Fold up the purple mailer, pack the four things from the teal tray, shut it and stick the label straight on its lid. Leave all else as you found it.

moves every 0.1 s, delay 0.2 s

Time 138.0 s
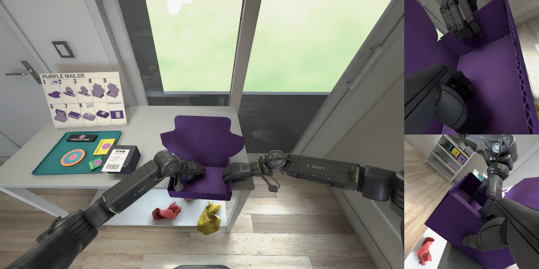C545 R529648327470595503405470509007t511536605i518556605m503557604r490558602l477561592e611578282 L493653333499600500412499452045t512489604i517432604m504432604r489429602l477428592e416616274 E500545

hold
hold
R499499500t503529486r500497500
R499501500
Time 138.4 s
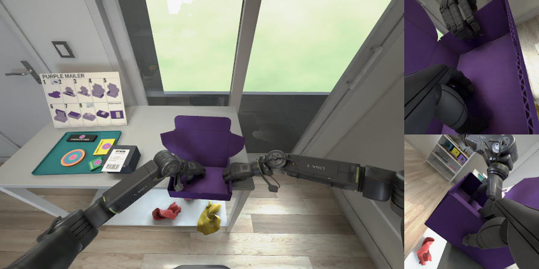C545 R529647327470595503405470509005t511537605i518554604m503555603r490558602l477561592e611578282 L493653333499600500412499452045t512489604i517432604m504432604r489429602l477428592e417616274 E500545

R498502500500500500500
R498504500500501498500
R498506500500501497500
R498508500500500496500r500497499
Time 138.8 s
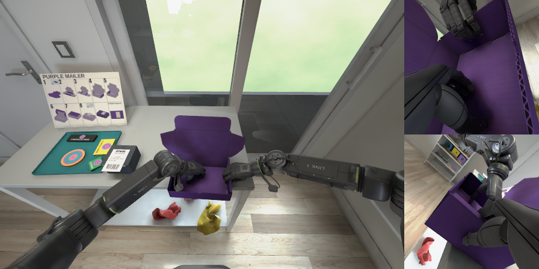C545 R529648328470595503405470508005t511537605i518554604m503555603r490557602l477561592e611578282 L493653333499600500412499452045t512489604i517432604m503431604r489429602l477428592e417616274 E500545

R498509500499500496500
R497511500499500496500
R497513500499500495500
R497514500499500495500t505532482m501497499
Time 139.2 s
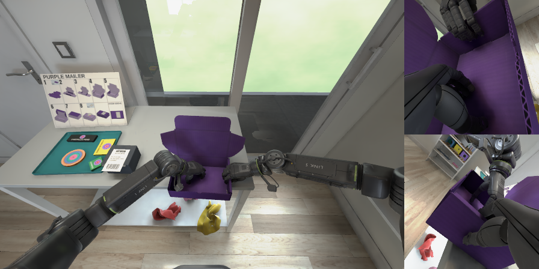C545 R529648328474597503404474508005t511538605i518554604m503556603r490557602l477561592e610577284 L493653334499600500413499452045t512489604i517432604m503431604r489429602l477428592e417616275 E500545

L498511499
hold
hold
hold
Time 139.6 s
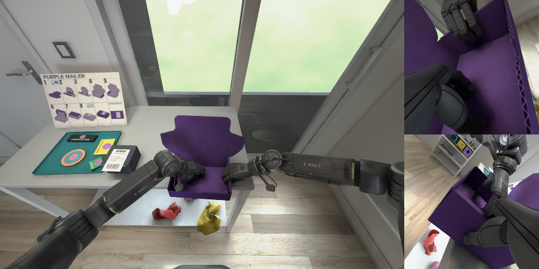C545 R529649328479598503403479508004t511539605i518555604m504557603r490557602l477561592e609575286 L493653334499600500413499451045t512489604i517432604m503431604r489429602l477428592e417616275 E500545

R497510500
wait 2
R497508500498501499500t503516493i499494498m500498499r500498500l500499500
R497505500498501497500t499500500i500499500m500499500r500499500l499500500
R497500500498501496500t500499500i500501500m500501500r500501500l500501500
R497493500498501496500t500499499i500502500m500502500r500502500l500502500
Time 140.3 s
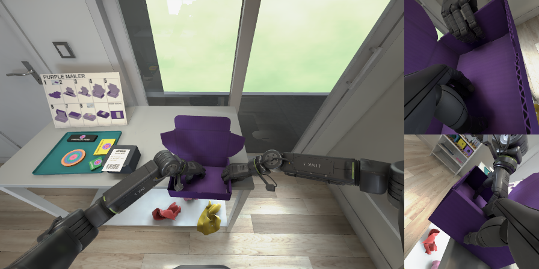C545 R529649328480598503403479509005t511539605i518556604m504557603r490558602l477561592e609575286 L492653334499600500413499451045t512489604i517432604m503431604r489429602l477428592e416616275 E500545

R497476500499502495500t501500499i500503500m500503500r500503500l500503500
R497460499499503493500t500500498i500503500m500503500r500504500l500504500
R498450499499504492500t501490498i500509501m500509501r500508500l500508500 L497510498
R498450499498505492500t502480498i500514501m500515502r500511500l500510500
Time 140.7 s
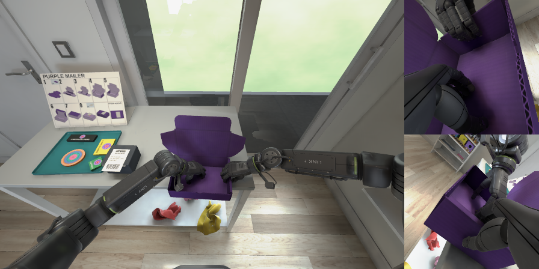C545 R529645328485599502402485511012t511534605i518558604m504559603r490560602l477563592e609570287 L493653333499600500412499452045t512489604i517432604m504431604r489429602l477428592e417616275 E500545

R499466499t502472498i500518501m500518502r500514501l500512498
R500483499499502497500t501481500i500512500r500511500l500507499
Rt500491501i500505500m500505500r500505500l500503500
Rt500499501i500499499m500499499r500500499l500499501
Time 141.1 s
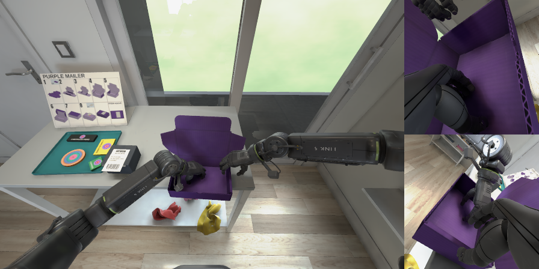C545 R529629327493600502402493516050t513512603i518575606m504576606r490573603l477576591e609555288 L493653333499600500412499452045t512488604i517431604m504431604r489429602l477428592e417616275 E500545

R499501500i500496500m500496500r500497500
Ri500496500m500496500r500496500l500498501
Ri500496500m500496500r500496500l500497500
R506498500500501501500t500504500i500497500l500497500
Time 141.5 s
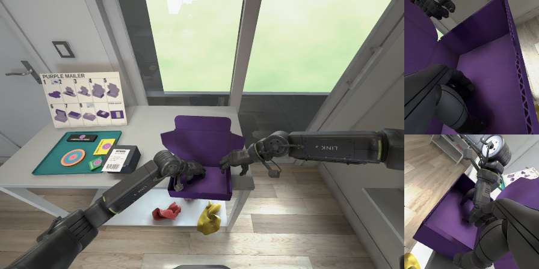C545 R529629327493600502402493516054t512508604i518574605m504576605r490574602l477576591e609554288 L493653333499600500412499452045t512488604i517432604m504431604r489429602l477428592e417616274 E500545

R525493499501505506500t500505500i500495500m500495500r500495500l500496500
R544489501502508511500t500505500i500495500m500495500r500495500l500495500
R554489510503509515500t500504500i500495500m500495500r500495500l500495500
R551492525504506516500t500503500i500495500m499495500r500495500l500495500
